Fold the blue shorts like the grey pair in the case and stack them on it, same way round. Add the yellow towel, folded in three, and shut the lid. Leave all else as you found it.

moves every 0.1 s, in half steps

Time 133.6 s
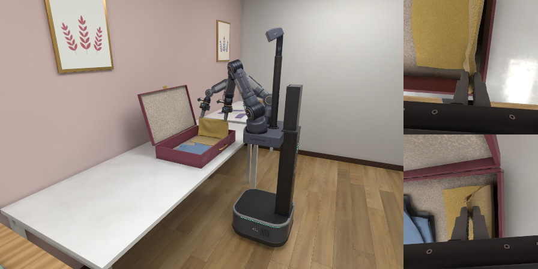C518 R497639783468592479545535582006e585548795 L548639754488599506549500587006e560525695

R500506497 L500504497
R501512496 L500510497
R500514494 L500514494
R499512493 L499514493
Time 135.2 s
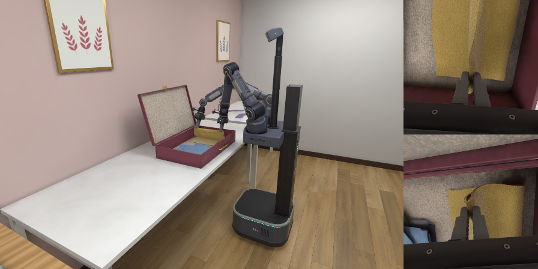C518 R486658764475595484547527584006e570562780 L538658734488599507549500587006e553529697

R485534467504500499500 L486536469
R485534467504500499500 L485536467
R482534467506500497500 L485534467
R482536467506500497500 L483534469
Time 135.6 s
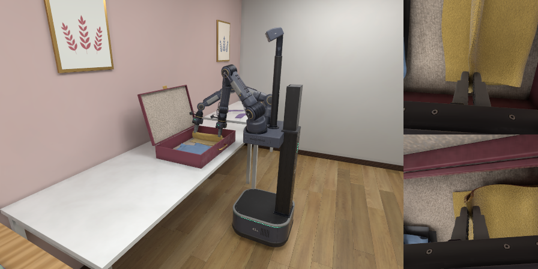C518 R483665757477596486547523585006e565569773 L535665728488599507549500587006e550533701

R485534467504500499500 L483534469
R486532469504500499500 L483532469499500499500
R488528473504500499500 L486528472
R486526474504500499500 L486526474
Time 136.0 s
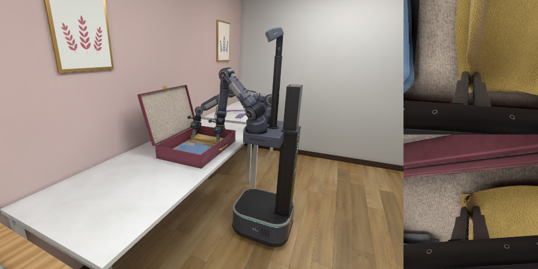C518 R479673751478597490548520586006e561578766 L531672722489599506549500587006e546537705

R490520481504500499500 L492520480500500500500
R493516484 L493516484
R497508491 L497508491
hold
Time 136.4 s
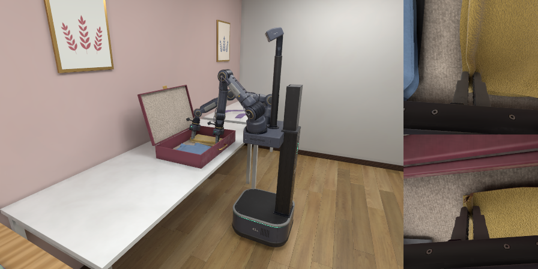C518 R478676747479597492548518586006e560584762 L529676718489599506549500587006e544540707

hold
R503496500
R501496499500500500532 L501500499500500500532
R500498497 L501500496
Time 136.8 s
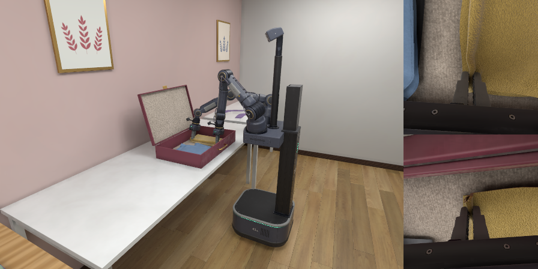C518 R477676747479597491548518586006e560584762 L529676718489599506549500587006e544540707

R500498494 L500498494
R499496493 L499498493
R497496491 L497498491
R497498491 L497496491
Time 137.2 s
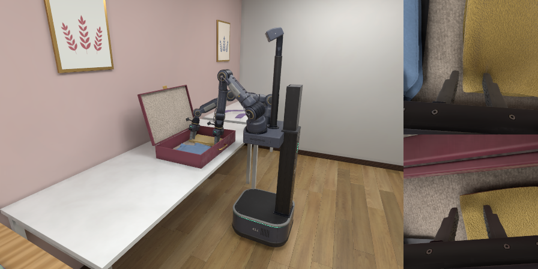C518 R477676746479597491548518586038e559585761 L528676717489599506549500587037e544540706

R497494491 L497494491
R499484490 L497486491
R499472490 L497474494
R500460492 L497460494
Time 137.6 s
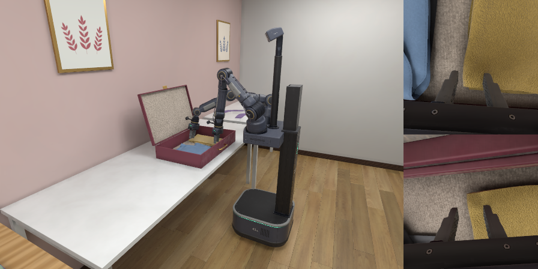C518 R476673744479597491548518586038e559585759 L527673715489599506549500587038e543538700

R503450494 L497450494
R510446502 L497450491
R518444510 L496450493
R529440522501500499500 L497448494501500501500
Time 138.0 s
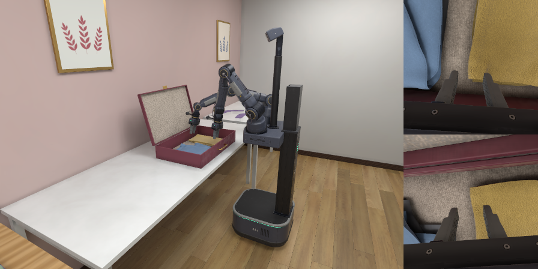C518 R478661744479597492548518586038e562575760 L525661713489599506549500587038e544531684

R539436532 L496444496
R549432539501500499500 L497444494500500503500
R553434543501500499500 L494446494501500504500
R557438547501500499500 L494446494
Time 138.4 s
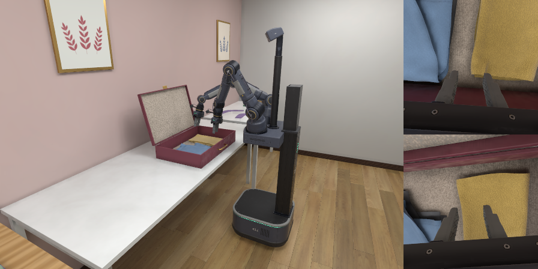C518 R488647753480598493548516586038e569558766 L524649712487599507549500587038e551526672

R560444548503500497500 L496448496503500503500
R562450549 L494450497
R562458546503500497500 L493454496501500504500
R562466543 L493458496
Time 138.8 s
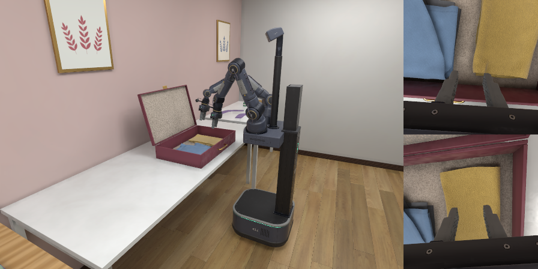C518 R499638762481598495548514587038e580544773 L523640711485598509549500587038e558522663

R562472540501500499500e546460530 L493462496
R566476542503500497500e548462532 L493462496503500503500
R573476543 L493462496501500504500
R577476542503500497500 L493464496501500504500
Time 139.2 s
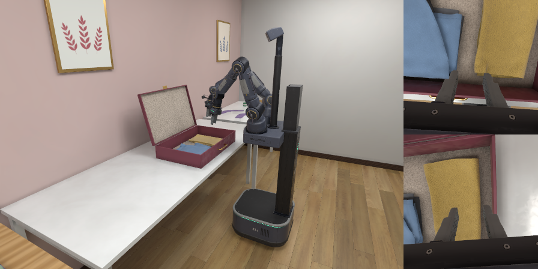C518 R514632772482598496548512587038e591535779 L521631710483598510549500587038e564520658

R580478545504500496500 L492464497501500504500
R584480546503500494500 L490464496
R587480546501500496500 L493464496503500503500
R587482546501500496500 L492466497503500506500
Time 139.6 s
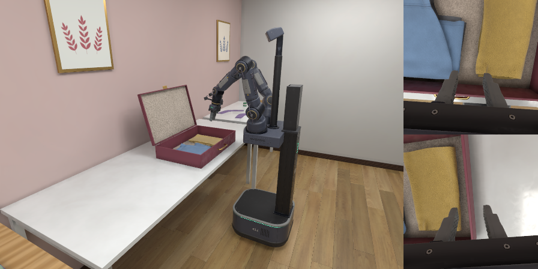C518 R532628782484599498548509587038e605527784 L518624709480597511549500587038e568519654

R590482547504500496500 L490466496
R588484545504500496500 L490468496501500504500
R590484544503500494500 L490470496
R586484542503500494500 L492472497503500503500
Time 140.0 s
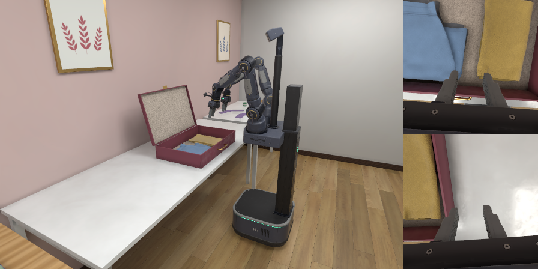C518 R551624792487599501548506587038e621522787 L516617708477597512549500587038e572519651

R583486542 L492472497503500503500
R579488538501500496500 L492472497501500504500
R576488535503500494500 L493474496501500504500
R572488534 L493478496
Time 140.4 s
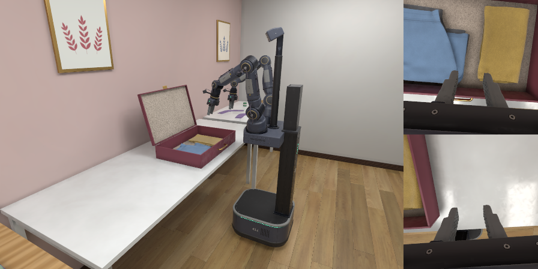C518 R567622800490599502548503587038e636519788 L514612708475596514549500587038e575519649

R566490531503500497500 L493480496501500501500
R560492528503500497500 L493482498503500503500
R551492523 L496484499
R542492520501500496500 L497486497500500503500
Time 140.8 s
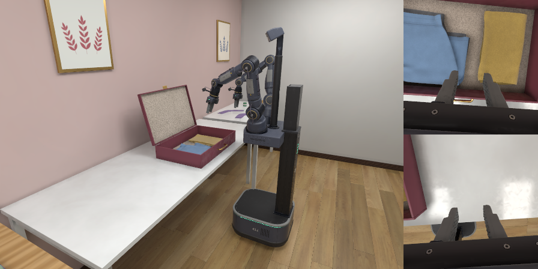C518 R579620807491600504548501587038e647518787 L512608707474595515549500587038e577519648

R534494515 L497488497
R520496509 L499492499
hold
hold
L501498499
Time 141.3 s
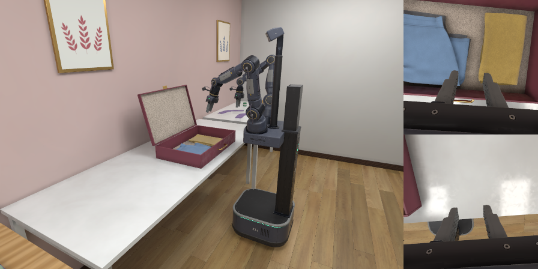C518 R582620808492600504548500588038e650518786 L512607707473595515549500587038e577519647

L500496500501500501540
L487482504504500504540
L472466511506500509540
L459452515505498511540
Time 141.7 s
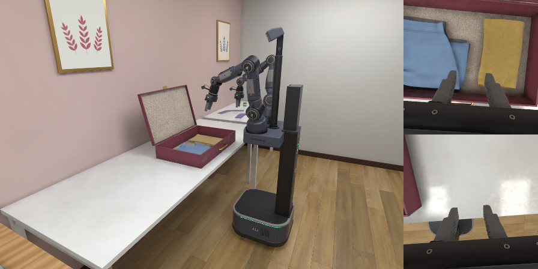C518 R582620808492600504548500587038e650518786 L509604708471594517549500587044e578519647

L453446518507500513529
L446438522510500516500
L442434523510500519500
L439430523510500519500
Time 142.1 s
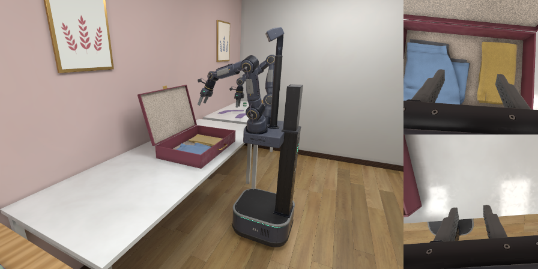C518 R582620808492600504548500587038e650518787 L497591713460589522549500587080e576519648

L435428525510500519500
L435430525511500520500
L435432527511500520500
L436440526511500517500
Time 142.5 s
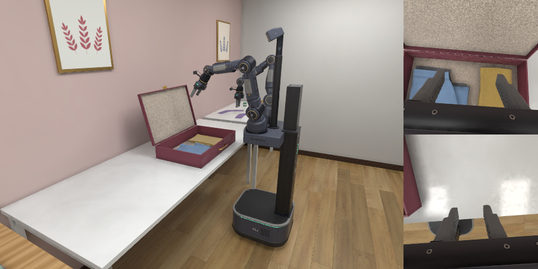C518 R582620808492600504548500587038e650518786 L482576718449581528549500587080e572519651

L435444527511500517500
L439454526510500519500
L443464525508500517500
L442472526510500516500
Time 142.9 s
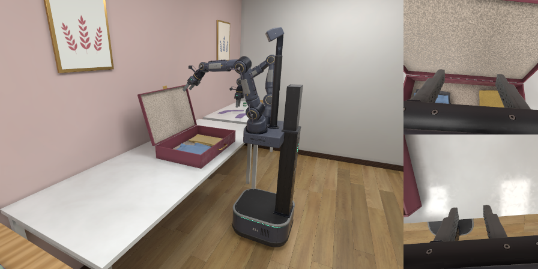C518 R582619808492600504548500587038e650518786 L468566724439572534549500587080e566520656

L442478526508500514500
L439480529508500514500
L436482532510500516500
L439484532510500516500e457518525
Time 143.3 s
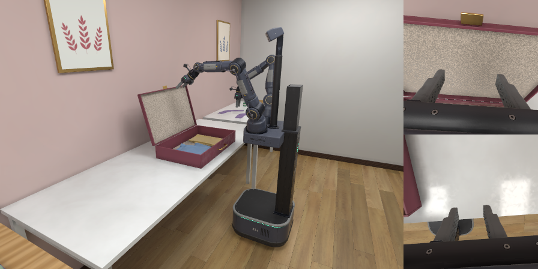C518 R582620808492600504548500587038e650518786 L455562731432563538549500587080e558522662

L440484530507500516500e456522526
L442486529508498514500
L444486529508500514500
L450488526507500513500
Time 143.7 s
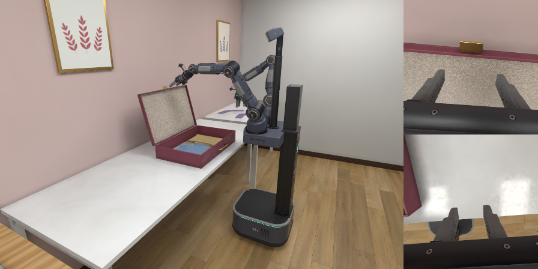C518 R582619808492600504548500587038e650519786 L441560737426554541549500587080e549527667

L454488522505500511500
L464490518506500509500
L473492512504500507500
L489494505
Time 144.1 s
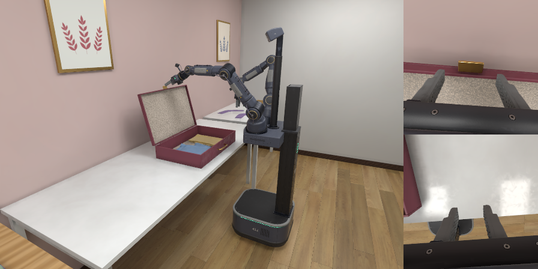C518 R582620808492600504548500587038e650519786 L433558742423547543549500587080e543531672

hold
hold
L501498499
hold
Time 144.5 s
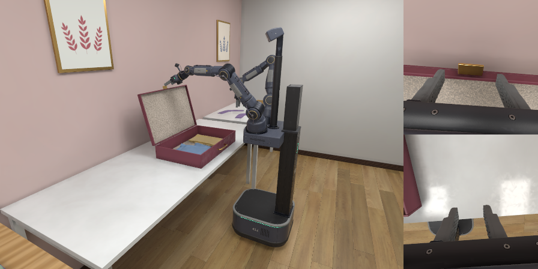C518 R582619808492600504548500587038e650519786 L432558742423547543549500587080e543531672

L500500500
L494504503
L487508507
L480512511
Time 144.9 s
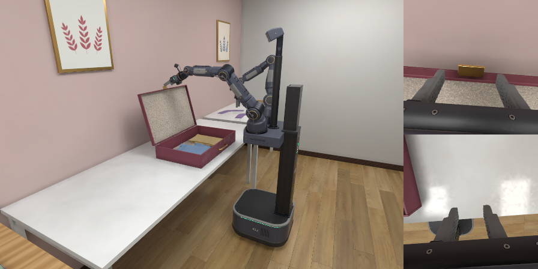C518 R582619808492600504548500587038e650519786 L431559743423547543549500587080e541533673

L476514515
L476516515
L476514515
L480510511
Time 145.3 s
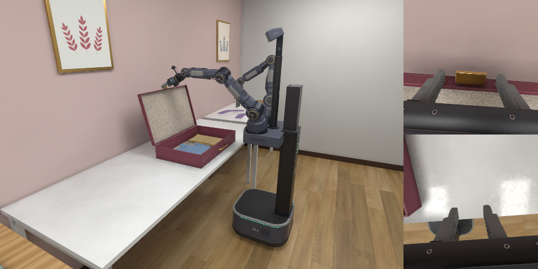C518 R582620808492600504548500587038e650519786 L425562746423547543549500587080e536537678

L486510508
hold
hold
hold
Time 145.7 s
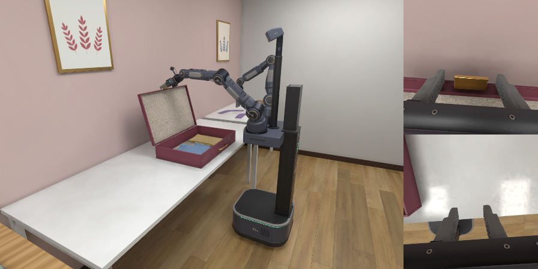C518 R582620808492600504548500587038e650519786 L423564747423547543549500587080e534539679

L503498500
L503498500500500500492
hold
L501498499
L501498499500500500492
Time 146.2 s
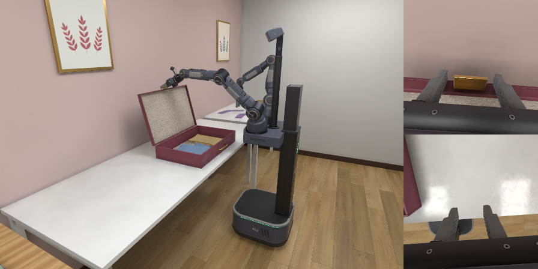C518 R582619808492600504548500587038e650519786 L423564747423547543549500587072e534540679

L501498499500500500492
L501498499500500500492
L503498497500500500492
L504498499500500500492
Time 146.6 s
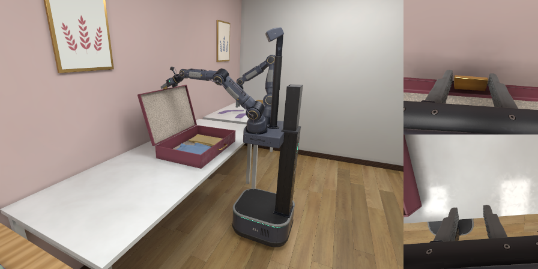C518 R582620808492600504548500587038e650519786 L422564747423547543549500587056e534540679

L503498500500500500492
L503498500500500500492
hold
hold
L501498499501500501492
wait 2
L511496495500500500500
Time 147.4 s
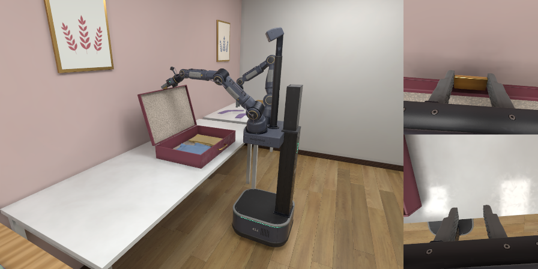C518 R582620808492600504548500587038e650519786 L423564747423547543549500587050e534540679

L521492488
L534490481499500499500
L543488475497500497500
L553488471497500494500
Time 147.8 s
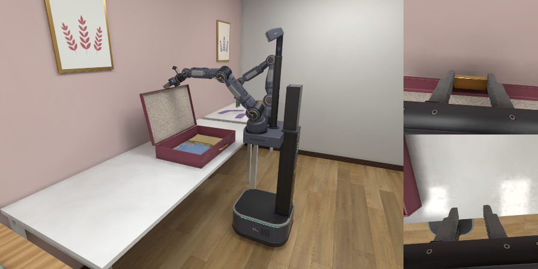C518 R582620808493600504548500587038e650519786 L429562744423547543548500587050e539534675

L556488468
L561490466497500494500
L567492463497500494500
L570494460496500493500
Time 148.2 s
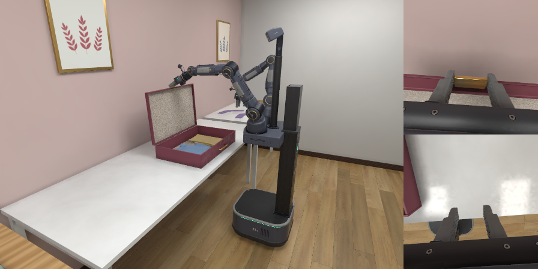C518 R582620808493600504548500587038e650519786 L441560737424549542549500587050e550526667

L573498457496500493500
L573502457496500493500
L573504460496500493500
L573508460494500491500
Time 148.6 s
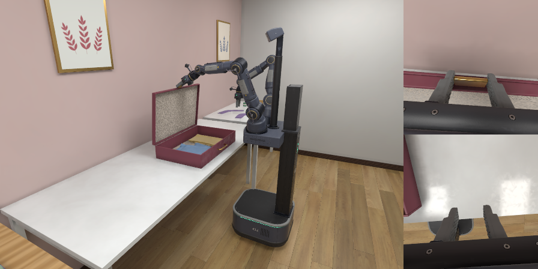C518 R582620808493600504548500587038e650519786 L456560729426553541549500587050e562521658

L574512459494500491500
L571516459494500491500
L570520460494500491500
L570524460493500490500
